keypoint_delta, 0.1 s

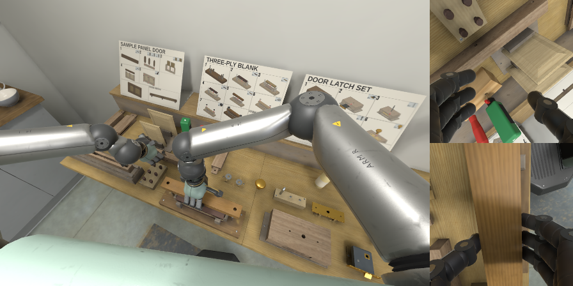R -63 648 253, 2 100 1, -37 2 -93, 39, tips 0 -29 145, 23 28 146, 0 28 147, -23 28 147. L -270 590 444, -4 77 64, -53 -55 64, 62, tips 0 41 145, 23 -38 147, 0 -39 147, -23 -39 147. Base. Head 7 52. Camera 1624, -1 78 62, 100 1 0

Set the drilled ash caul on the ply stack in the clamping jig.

R499505499495501485506500512t500522493i500488498m500487497r500487497 L500500500498498504503503498t500500500i500500500m500500500r500500500 B500500500
